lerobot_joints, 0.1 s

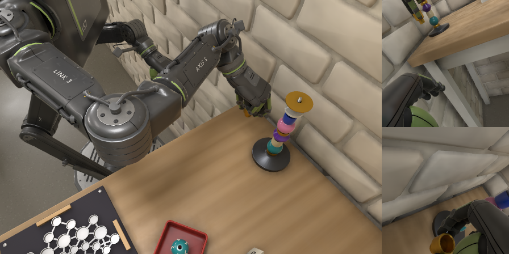R joints 90 38 -93 104 52 -85 88, 544 -158 1001, 0 -1 -100, 95 -32 1, 23, tips 15 28 124, 23 67 125, 6 67 125, -10 40 60, -21 40 54. L joints -25 3 -31 136 -1 -60 1, 289 -7 863, 16 -28 -95, -87 41 -27, 96, tips 15 12 123, 21 -106 124, 4 -106 125, -13 -107 122, -28 -104 102. Torso joints 457. Base. Camera 434 -613 1553, -6 56 -83, 99 11 1
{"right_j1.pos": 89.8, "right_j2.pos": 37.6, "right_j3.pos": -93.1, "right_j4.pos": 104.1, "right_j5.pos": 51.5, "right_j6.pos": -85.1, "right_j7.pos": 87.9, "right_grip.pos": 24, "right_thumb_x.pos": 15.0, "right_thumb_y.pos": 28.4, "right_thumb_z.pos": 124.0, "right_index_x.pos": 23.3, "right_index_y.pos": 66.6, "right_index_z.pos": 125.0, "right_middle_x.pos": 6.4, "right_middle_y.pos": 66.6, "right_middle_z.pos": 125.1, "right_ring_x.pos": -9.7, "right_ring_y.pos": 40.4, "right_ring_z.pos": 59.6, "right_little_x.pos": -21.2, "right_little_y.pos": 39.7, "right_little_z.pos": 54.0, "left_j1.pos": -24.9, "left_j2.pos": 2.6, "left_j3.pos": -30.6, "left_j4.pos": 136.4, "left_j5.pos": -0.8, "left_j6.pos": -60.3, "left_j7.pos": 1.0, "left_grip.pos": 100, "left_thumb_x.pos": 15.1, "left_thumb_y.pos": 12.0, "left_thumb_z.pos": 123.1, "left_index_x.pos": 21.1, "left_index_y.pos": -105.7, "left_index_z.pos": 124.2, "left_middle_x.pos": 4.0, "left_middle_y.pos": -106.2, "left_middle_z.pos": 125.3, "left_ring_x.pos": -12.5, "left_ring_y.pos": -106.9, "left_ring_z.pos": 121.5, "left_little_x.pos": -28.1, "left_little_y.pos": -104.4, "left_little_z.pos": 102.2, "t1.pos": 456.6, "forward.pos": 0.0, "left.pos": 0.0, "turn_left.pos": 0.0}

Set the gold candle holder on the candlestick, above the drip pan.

{"right_j1.pos": 94.5, "right_j2.pos": 44.1, "right_j3.pos": -90.2, "right_j4.pos": 105.7, "right_j5.pos": 58.7, "right_j6.pos": -79.7, "right_j7.pos": 71.3, "right_grip.pos": 9, "right_thumb_x.pos": 15.5, "right_thumb_y.pos": 37.6, "right_thumb_z.pos": 121.9, "right_index_x.pos": 22.6, "right_index_y.pos": 61.5, "right_index_z.pos": 123.9, "right_middle_x.pos": 6.3, "right_middle_y.pos": 62.4, "right_middle_z.pos": 123.8, "right_ring_x.pos": -9.7, "right_ring_y.pos": 41.4, "right_ring_z.pos": 56.6, "right_little_x.pos": -21.2, "right_little_y.pos": 40.7, "right_little_z.pos": 52.0, "left_j1.pos": -25.0, "left_j2.pos": 2.6, "left_j3.pos": -30.6, "left_j4.pos": 136.4, "left_j5.pos": -0.8, "left_j6.pos": -60.3, "left_j7.pos": 1.0, "left_grip.pos": 100, "left_thumb_x.pos": 15.0, "left_thumb_y.pos": 12.0, "left_thumb_z.pos": 123.1, "left_index_x.pos": 21.1, "left_index_y.pos": -105.6, "left_index_z.pos": 124.2, "left_middle_x.pos": 3.9, "left_middle_y.pos": -106.2, "left_middle_z.pos": 125.3, "left_ring_x.pos": -12.6, "left_ring_y.pos": -106.9, "left_ring_z.pos": 121.5, "left_little_x.pos": -28.1, "left_little_y.pos": -104.4, "left_little_z.pos": 102.2, "t1.pos": 456.7, "forward.pos": 0.0, "left.pos": 0.1, "turn_left.pos": 0.0}
